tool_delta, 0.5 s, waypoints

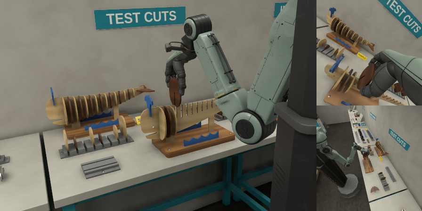R 57 261 1015, -2 100 6, -34 -6 94, 71, tips 20 12 149, 27 112 149, 6 91 149, -16 97 146. Base. Camera 1307, -2 31 95, 100 5 0

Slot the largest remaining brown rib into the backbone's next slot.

R500496556500500500485t503525497i499476500m500500500r500500500 B500500500
